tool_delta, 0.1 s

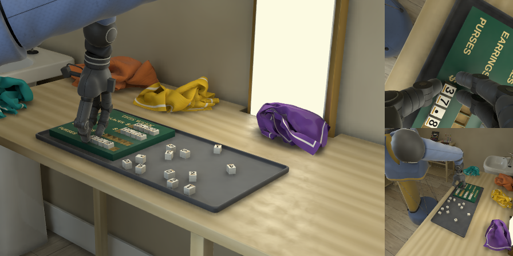R -240 580 1472, -14 98 11, 30 -6 95, 20, tips 0 -22 177, 15 19 177, -15 23 179. Base. Camera 629, 1 36 93, 100 -2 0

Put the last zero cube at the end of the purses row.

R501500495t500500500m500500500
